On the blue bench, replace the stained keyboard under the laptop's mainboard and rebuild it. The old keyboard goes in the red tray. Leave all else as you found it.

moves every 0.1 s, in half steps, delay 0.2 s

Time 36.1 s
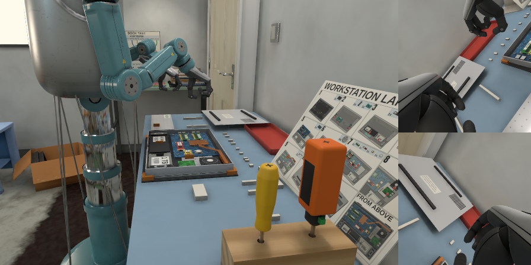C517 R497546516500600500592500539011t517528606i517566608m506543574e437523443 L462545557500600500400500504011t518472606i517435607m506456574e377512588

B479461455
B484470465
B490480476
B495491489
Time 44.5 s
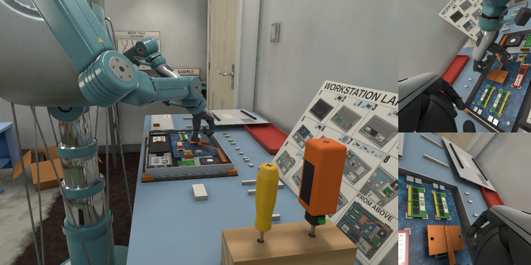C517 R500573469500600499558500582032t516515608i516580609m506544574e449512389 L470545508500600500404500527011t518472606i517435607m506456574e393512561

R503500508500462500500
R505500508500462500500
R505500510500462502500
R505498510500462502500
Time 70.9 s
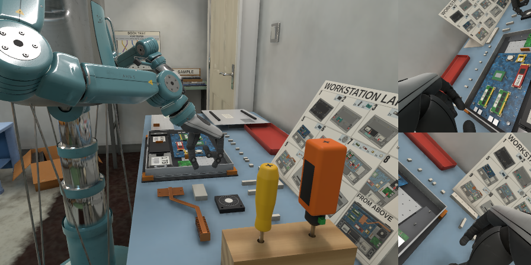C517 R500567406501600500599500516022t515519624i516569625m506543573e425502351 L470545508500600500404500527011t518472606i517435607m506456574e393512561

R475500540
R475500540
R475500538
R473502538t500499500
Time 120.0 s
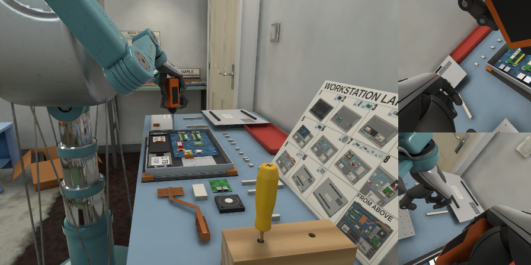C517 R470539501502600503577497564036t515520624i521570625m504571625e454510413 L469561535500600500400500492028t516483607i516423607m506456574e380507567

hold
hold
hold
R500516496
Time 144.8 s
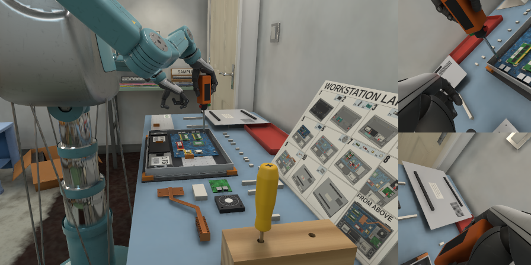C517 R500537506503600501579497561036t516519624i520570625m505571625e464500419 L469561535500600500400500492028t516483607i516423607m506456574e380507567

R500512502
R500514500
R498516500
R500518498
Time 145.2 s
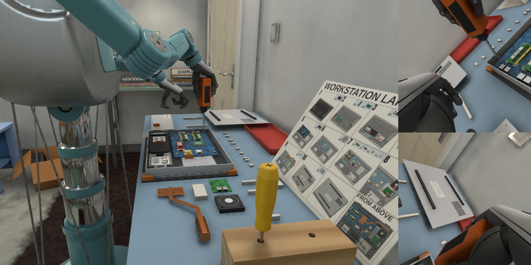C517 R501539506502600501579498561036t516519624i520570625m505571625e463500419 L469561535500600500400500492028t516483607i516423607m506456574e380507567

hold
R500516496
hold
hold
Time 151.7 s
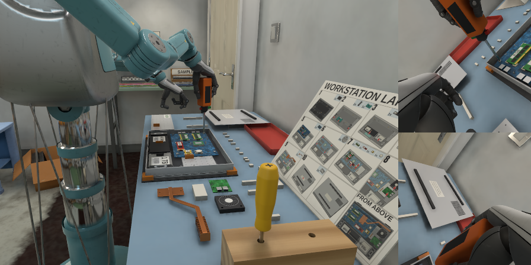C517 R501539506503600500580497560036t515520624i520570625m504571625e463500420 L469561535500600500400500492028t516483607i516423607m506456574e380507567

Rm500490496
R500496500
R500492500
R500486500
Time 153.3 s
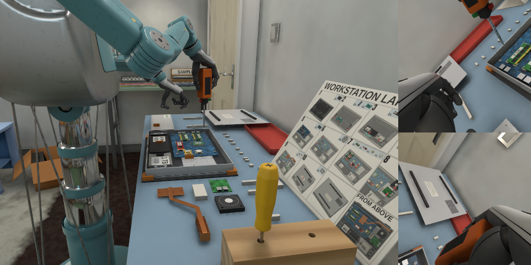C517 R500529496502600501581498559036t515519624i520570625m504571625e466499413 L469561535500600499400500492028t516483607i516423607m506456574e380507567

R486496401500506502500
R487496399498506502500
R489498399498506500500
R488498401498508500500e478490406
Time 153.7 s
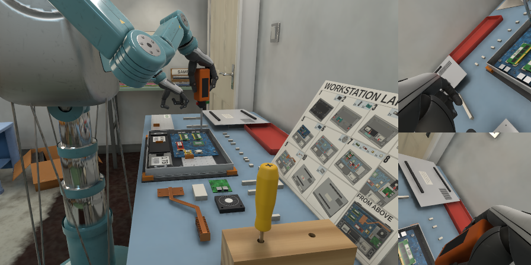C517 R498528478501600502583498556036t515519624i520570625m504571625e463502395 L469561535500600499400500492028t516483607i516423607m506456574e380507567

R488496401 L500500498i500499500
R488496401500506502500 L509504483
R486496401500506502500 L519508461502498502500
R486496401498508500500 L528512436
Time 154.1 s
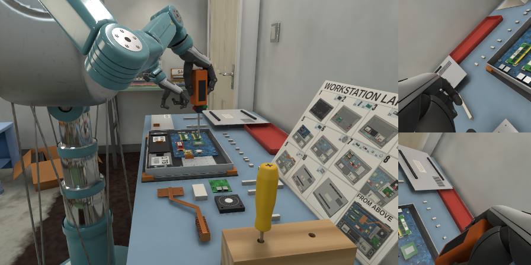C517 R495528455502600501586498552036t515519624i520570625m504570625e458501375 L469561535500600499400500492028t516483607i516423607m506456574e380507567

R488496401498506500500 L537514418500496500500
R488496401500506502500 L540516408
R488496401500506502500 L540516406500496500500
R486496401500506500500 L542516407502496500500
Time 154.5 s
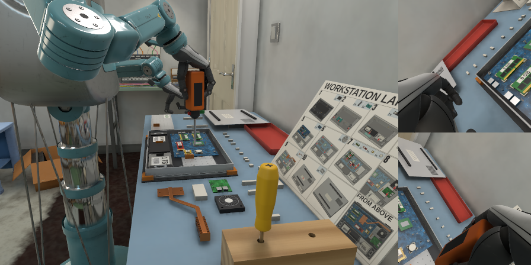C517 R492527434502600501588498548036t515519624i520570625m504570625e449494355 L476564521500600500400500490029t516483607i516423607m506456574e386515556

R488496403500506500500 L542516407502496500500
R488496407498506500500 L542516407500496498500e558512434
R490496415498506500500 L542518407500496498500e564502444
R492496439 L542518411500496500500e560498436
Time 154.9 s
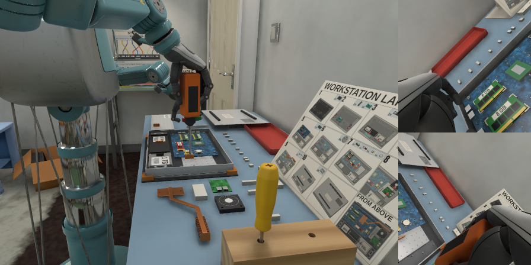C517 R490527416501600501590498544036t515519624i520570625m504570625e437477337 L483567503499600501401499488029t516483607i516422607m506456574e397521538

R496496464 L540518412500496500500e551496427
R499498482500502500500 L531520430
R501498490 L519522453
R498498496 L510516477
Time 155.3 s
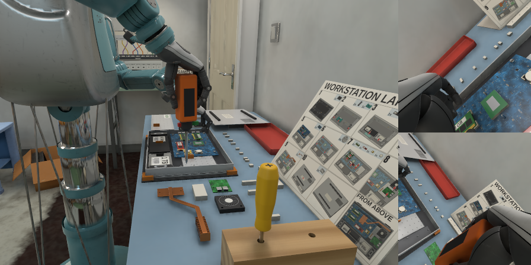C517 R488526402502600501591498542036t515519624i520570625m504570625e431459330 L493571482499600501401499485029t516483607i516422607m506456574e409521524

L505508488498498500500
L502502496
hold
hold
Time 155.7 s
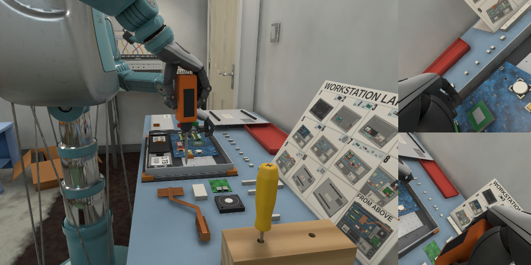C517 R488526401502600500591498541036t515519624i520570625m504570625e430457330 L495574477499600500401499484029t516483607i516422607m506456574e413520518

L500516502500502498500
L498530502
L498532502
L500522500
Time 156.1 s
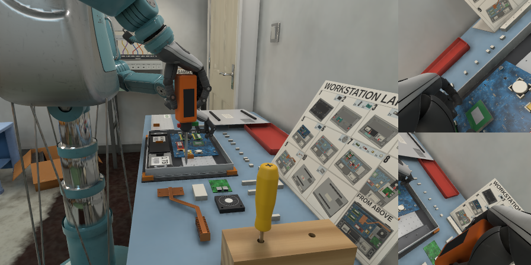C517 R488526401502600500591498541036t515519624i520570625m504570625e430457330 L495576477500600500401500484029t516483607i516422607m506456574e413520518

L500512500
hold
Lt501496499i500503500
Lt501494499i500505500
hold
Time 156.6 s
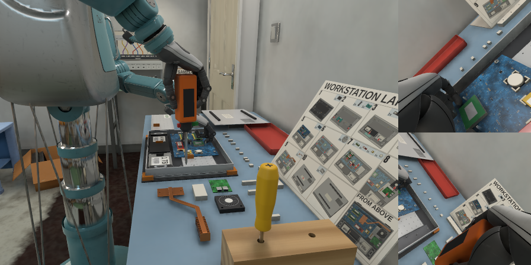C517 R488526401502600500591498541036t515519624i520570625m504570625e430457330 L495580477500600500401500484029t516483607i516422607m506456574e413520518

Lt501497500i501505500
Lt500503501i501504501
Li501504501
Li500504500
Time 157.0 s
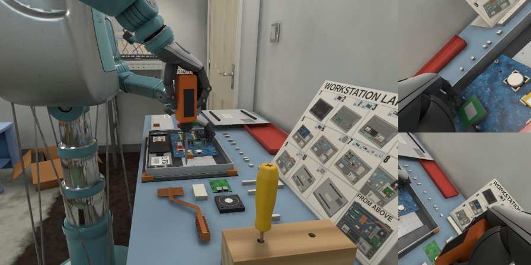C517 R488526401502600500591498541036t515519624i520570625m504570625e430457330 L495580477500600500401500484022t516479606i517427607m506456574e413520518

Lt500494499i500505498m500500499
R500498500 Lt501487497i502510496m500500497
Lt502482495i503515493
Lm500500497
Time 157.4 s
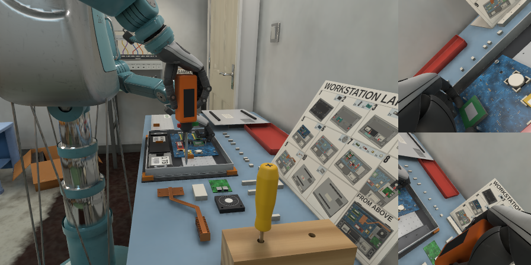C517 R488526401502600500591498541036t515519624i520570625m504570625e430457330 L495580477500600500401500484022t516481607i517431607m506456574e413520518

Lt502482494i503517492m500500497
Lt501482494m500500497
Lm500500497
hold
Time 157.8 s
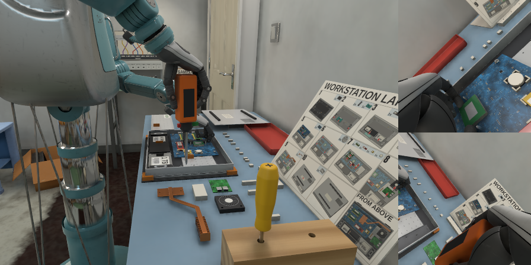C517 R488526401502600500591498541036t515519624i520570625m504570625e430457330 L495580477500600500401500484019t517478607i518431607m506456570e413520518

Li502518492m500500497
hold
Lm500500497
L500498500
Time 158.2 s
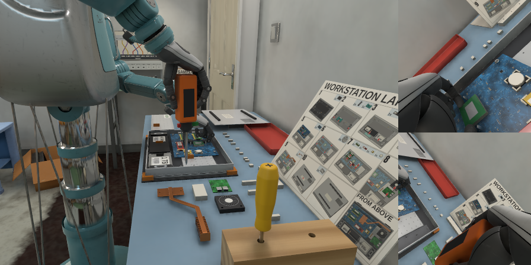C517 R488526401502600500591498541036t515519624i520570625m504570625e430457330 L495580477500600500401500484019t517478607i518431607m506456567e413520518

L500492500
L500482500m500499498
L500470500
L500462500
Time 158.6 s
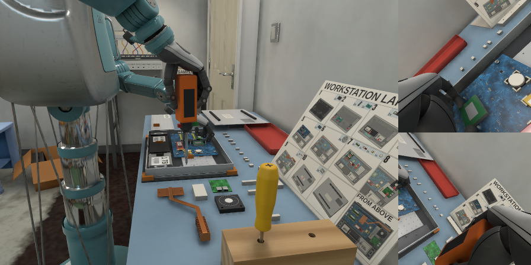C517 R488526401502600500591498541036t515519624i520570625m504570625e430457330 L495579477500600500401500484019t517478607i518431608m506456564e413521518

L500458500
L500466500
L500478500
L500490500
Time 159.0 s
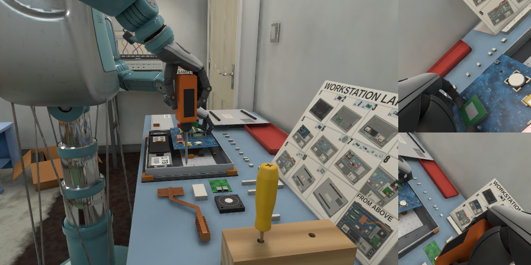C517 R488526401502600500591498541036t515519624i520570625m504570625e430457330 L495571477500600500401500484020t517478608i518431608m506455562e412521518

hold
L500498500
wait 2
L499498516
L498498532e496502528
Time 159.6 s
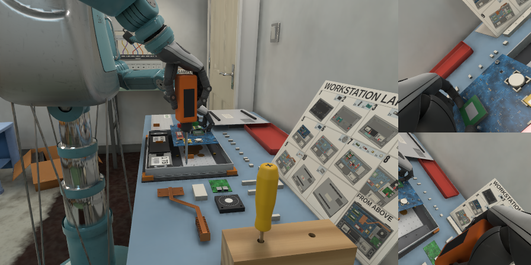C517 R488526401502600500591498541036t515519624i520570625m504570625e430457330 L495570477500600500401500484020t517478608i518431608m506455562e412521518

L499500550e493502542
L498500564e489500547
L497500578e490496563
L496498586500500502500e489494571
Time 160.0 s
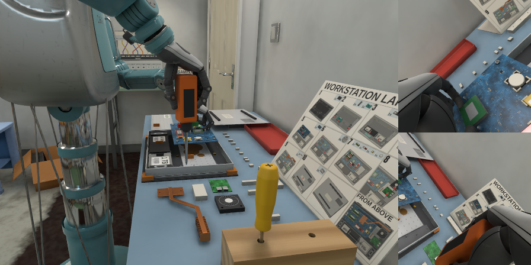C517 R488526401502600500591498541036t515519624i520570625m504570625e430457330 L495570483500600500401500484020t517478608i518431608m506455562e411521523

L498498590e487492569
L496500590e484490565
L496500588e482486563
L496498590
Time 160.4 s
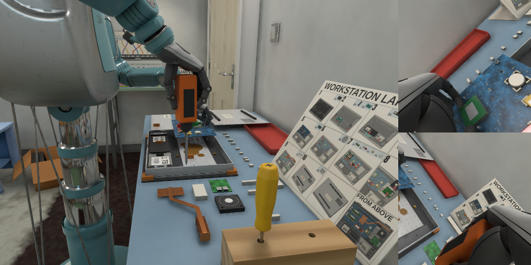C517 R488526401502600500591498541036t515519624i520570625m504570625e430457330 L494570501500600500401500484020t517478608i518431608m506455562e409520537

L498498590
L498500590500500502500
L496500590
L496498590
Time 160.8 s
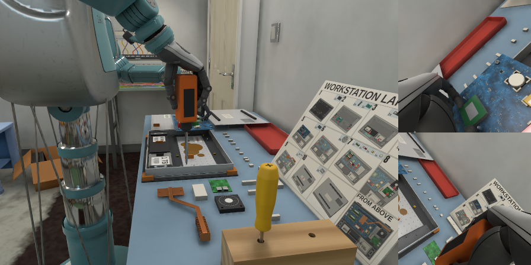C517 R488526401502600500591498541036t515519624i520570625m504570625e430457330 L494570517500600500401500484020t517478608i518431608m506455562e405517550

L496498590
L496500590
L498500590
L498500588t501482492
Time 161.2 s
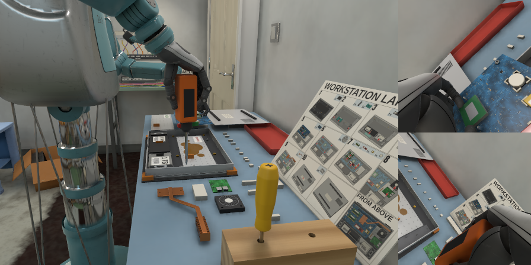C517 R488526401502600500591498541036t515519624i520570625m504570625e430457330 L493570538499600500401499485020t517478608i518431608m506455562e402512561

L498502584e497468540
L497510574500498502500e500472532
L497524550
L498538526
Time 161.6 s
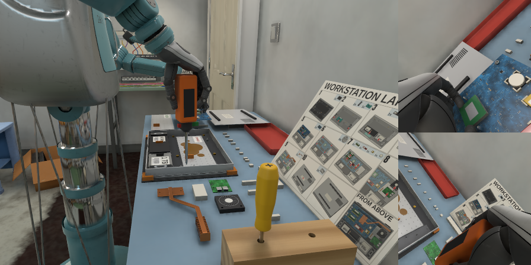C517 R488526401502600500591498541036t515519624i520570625m504570625e430457330 L493570554499600500401499485020t517478608i518431608m506455562e400505570

L499540510
L500532504
L500524500
L500518500502500500500
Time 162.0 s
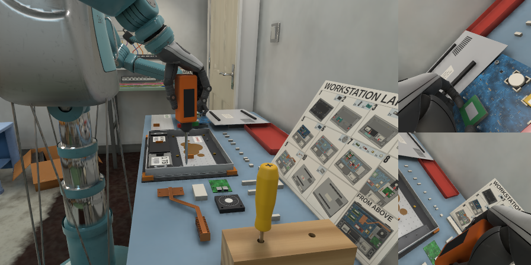C517 R488526401502600500591498541036t515519624i520570625m504570625e430457330 L492577564498600500401498484020t517478608i518431608m506455562e401505570

L500510498
hold
hold
hold
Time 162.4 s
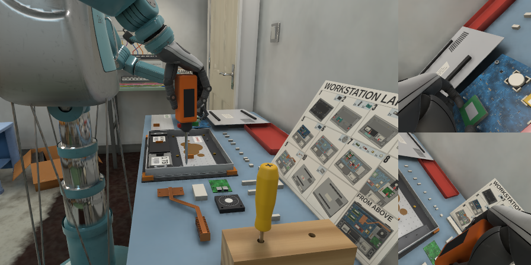C517 R488526401502600500591498541036t515519624i520570625m504570625e430457330 L492581564498600501401498484020t517478608i518431608m506455562e402506568

L498500500t501490497i501509497
Lt501500500i500501500
Lt500501500i500499500
Lt500502500i500498500
Lt499503500i500498500
Lt499503500i500497500
Lt499505500i499493500m500501504
Lt499502499i498493499m500501506
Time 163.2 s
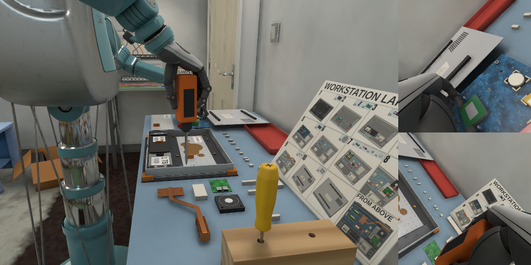C517 R488526401502600500591498541036t515519624i520570625m504570625e430457330 L492581564498600501401498484023t517480608i518429608m506455562e402506568

Lt500501499i498494499m500500507
Lt500499499m500500506
L500490500i499501500m500500506
L500472498i500502501
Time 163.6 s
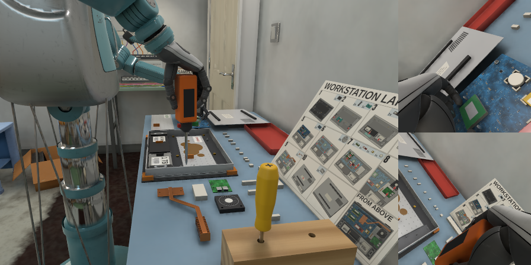C517 R488526401502600500591498541036t515519624i520570625m504570625e430457330 L492581564498600501401498484029t516484607i516422607m506456568e402506568

L497456482
L495448456
L492450441
L492460445
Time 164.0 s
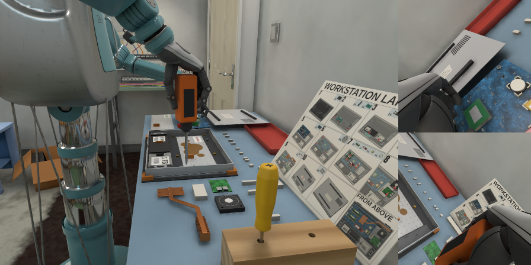C517 R488526401502600500591498541036t515519624i520570625m504570625e430457330 L492576562498600501401498484028t516483607i516423608m506456574e401505570

L496472464
L499486482
L499494492
hold
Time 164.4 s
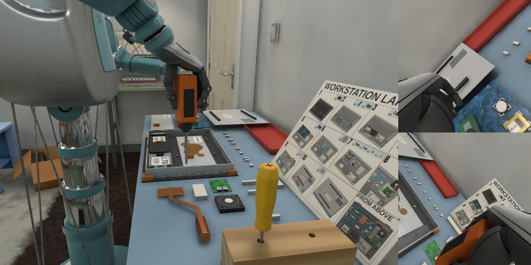C517 R488526401502600500591498541036t515519624i520570625m504570625e430457330 L491568552498600501401499484028t516483607i516423608m506456574e399506569

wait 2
Lt500500501i500499502m500500501
Lt501504508i500493510m499499512
Lt502513515i502482516m499486535
Lt500523515i505476513m499463546
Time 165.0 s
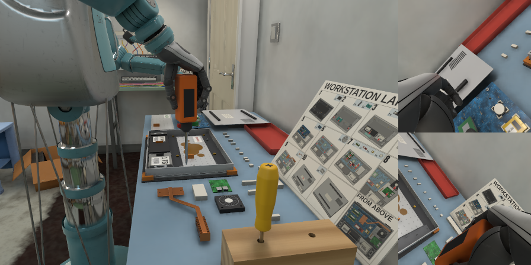C517 R488526401502600500591498541036t515519624i520570625m504570625e430457330 L490567551498600501401498484028t516483607i516423608m506456574e398506569

Lt498523508i506483506m501443537
Lt499515503i503490501m501451517
Li504496500m501473502
Lt499503499m501489499
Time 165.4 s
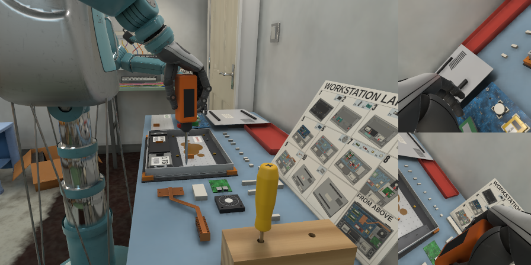C517 R488526401502600500591498541036t515519624i520570625m504570625e430457330 L490567551498600501401498484078t516504624i520398624m505423622e399506569

hold
hold
hold
Lt500501500
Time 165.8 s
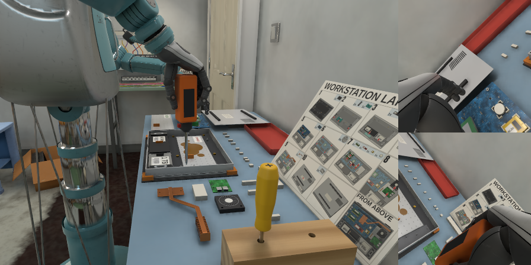C517 R488526401502600500591498541036t515519624i520570625m504570625e430457330 L490567551498600501401498484096t515511623i524394624m506395625e399506569

hold
hold
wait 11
L496500496500504500500t500491502i500506501m500504500
L493500489500506500500t500485502i500512501m500509500
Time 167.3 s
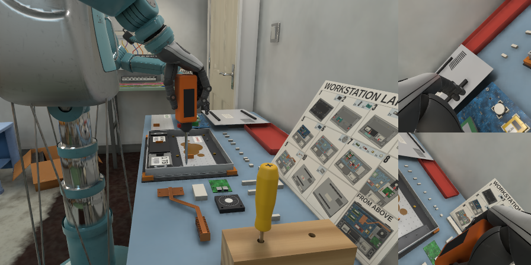C517 R488526401502600500591498541036t515519624i520570625m504570625e430457330 L490567551498600501401498484096t515512623i524394624m507394625e399506569

L487500483500508502500t500484501i500514501m500513500
L481500477500512502500t500488500i500512500m500512500
L478500470500514502500t500490500i500512500m500512500
L476500466500516502500t500488500i500511500m500512500
